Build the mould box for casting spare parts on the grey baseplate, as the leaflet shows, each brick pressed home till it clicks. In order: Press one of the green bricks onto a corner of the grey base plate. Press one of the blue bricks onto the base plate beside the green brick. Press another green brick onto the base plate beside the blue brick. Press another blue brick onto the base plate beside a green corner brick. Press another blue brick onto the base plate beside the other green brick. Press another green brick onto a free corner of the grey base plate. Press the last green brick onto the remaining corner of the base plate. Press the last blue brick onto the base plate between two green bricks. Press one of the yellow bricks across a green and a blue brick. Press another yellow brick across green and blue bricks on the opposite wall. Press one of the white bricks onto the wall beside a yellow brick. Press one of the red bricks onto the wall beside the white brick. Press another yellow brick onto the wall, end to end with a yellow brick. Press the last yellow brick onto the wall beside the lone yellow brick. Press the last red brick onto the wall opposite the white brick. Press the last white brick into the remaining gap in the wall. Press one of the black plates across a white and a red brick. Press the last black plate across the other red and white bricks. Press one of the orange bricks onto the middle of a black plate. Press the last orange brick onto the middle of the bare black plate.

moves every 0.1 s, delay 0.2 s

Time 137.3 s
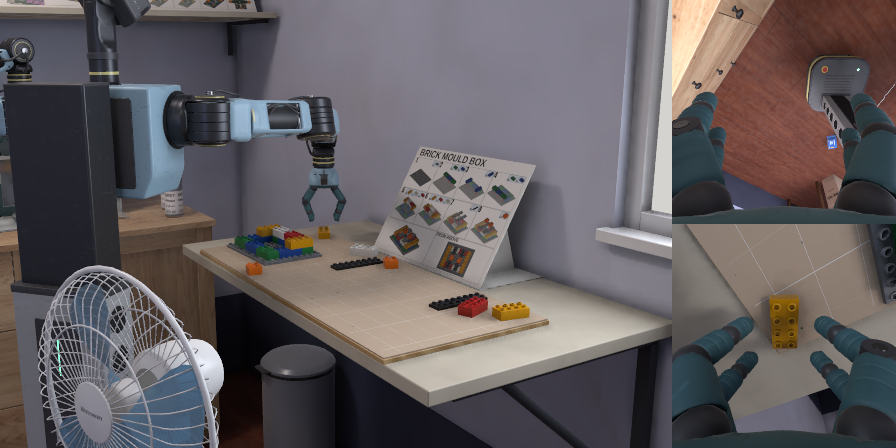C512 R494610766500600500400500496052t519466631i519534631m481534631r481466631e490538691 L299554750500600500595500468112t519566631i519434631m481434631r481566631e258532695

R500518499
R500523499t500505500i500495500r500505500
R500522499t500505500i500494500m500495500r500505500
R500517499t500505500i500494500m500495500r500505500
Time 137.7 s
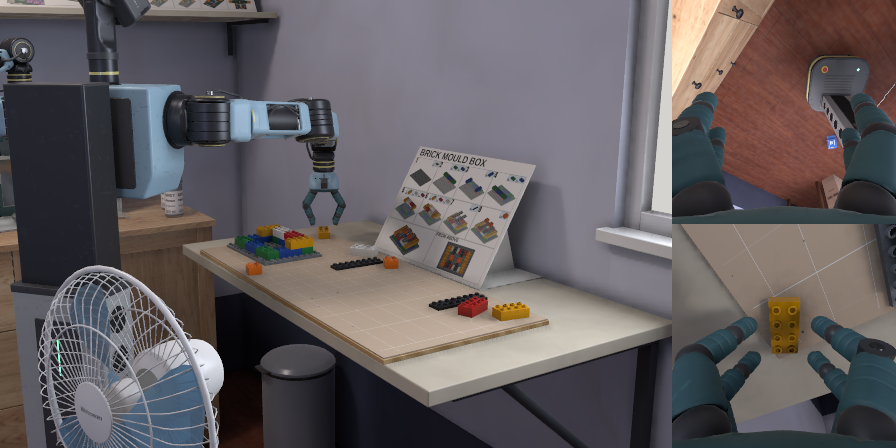C512 R494615766500600500400500496043t519470631i519530631m481530631r481470631e489540692 L299554750500600500595500468112t519566631i519434631m481434631r481566631e258532695

R500512499t500505500i500494500r500506500
Rt500505500i500494500m500495500r500506500
Rt500505500i500494500m500495500r500506500
Rt500505500i500494500r500506500
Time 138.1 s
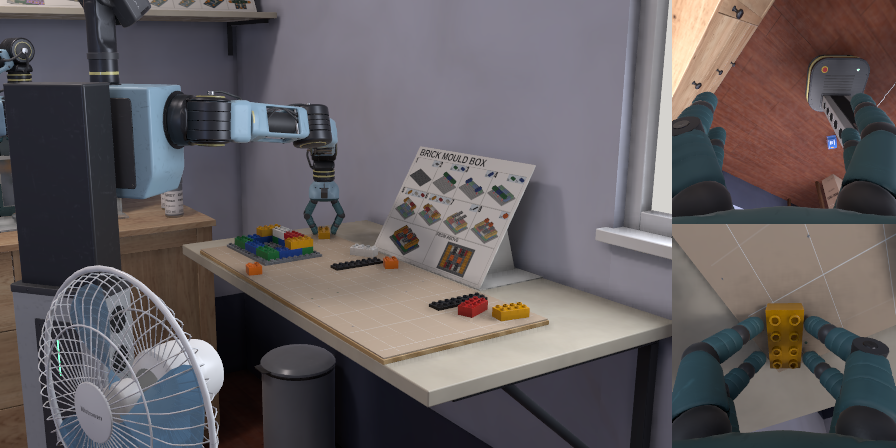C512 R493620766500600500400500496031t519476631i519524631m481525631r481476631e488543693 L299554750500600500595500468112t519566631i519434631m481434631r481566631e258532694

Rt500500499i500499500m500499501r500501500
Rt500510497i500484495m500486496r500515495
Rt500520492i500470486m500471488r500529487
R500494498500496500500t500527488i500460477m500462479r500539478
R499484498500489500500
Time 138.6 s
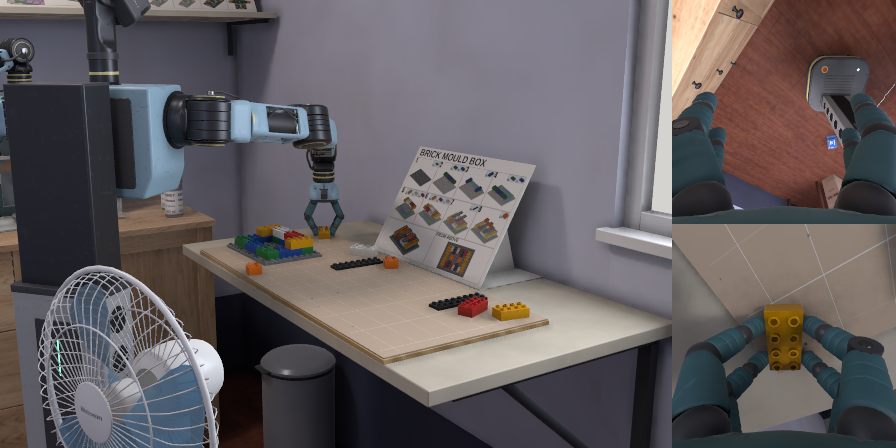C512 R493620766500600500400500496027t519479631i519522632m481522631r481479631e488543693 L299554750500600500595500468112t519566631i519434631m481434631r481566631e258532695

R494474495500480500500
R487468491500469500500r500537479
R479467486500462500500t500524489
R471472482499458500500
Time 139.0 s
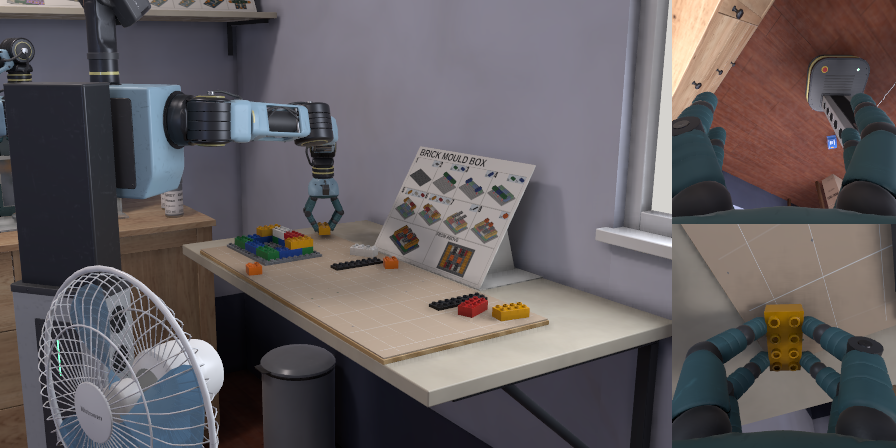C512 R492614766500600500402500481025t519480630i519521631m481521631r481480631e490539690 L299554750500600500595500468112t519566631i519434631m481434631r481566631e258532694

R466479479499457501500
R462485477499456501500e508489488
R461490477499456501500
R460494476499456501500
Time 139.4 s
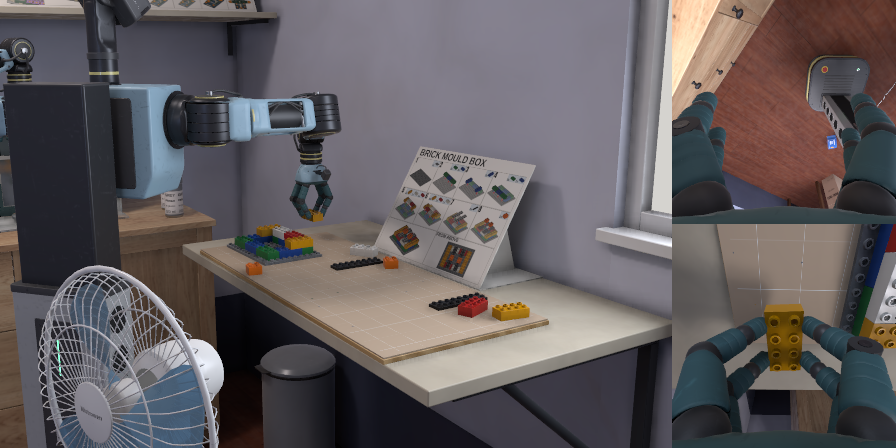C512 R482606760500600500423500437025t519480630i519521631m481521631r481480631e494534685 L299554750500600500595500468112t519566631i519434631m481434631r481566631e258532695

R459497475499456501500
R459499475499456501500
R459500475499456500500
R459500476499457500500
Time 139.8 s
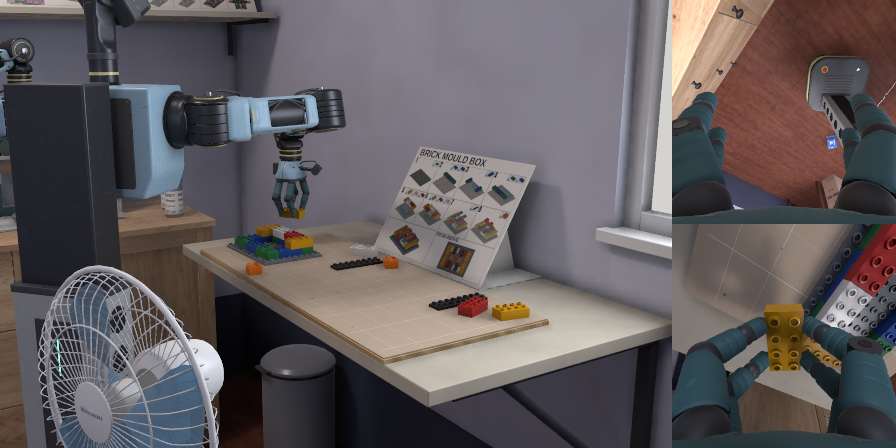C512 R468603752500600500465500406025t519480630i519521631m481521631r481480631e496533682 L299554750500600500595500468112t519566631i519434631m481434631r481566631e258532695

R459501476499457501500
R459503476499456501500e496498506
R463505477499459501500
R469507480499465500500
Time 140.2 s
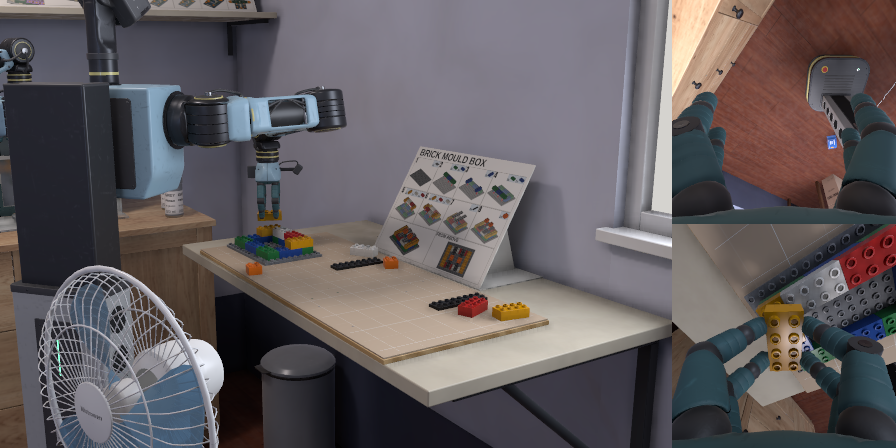C512 R454604744501600499516499401025t519480630i519521631m481521631r481480631e496533683 L299554750500600500595500468112t519566631i519434631m481434631r481566631e258532695

R479507486499475500500
R489505492
R496502496500494501500
hold
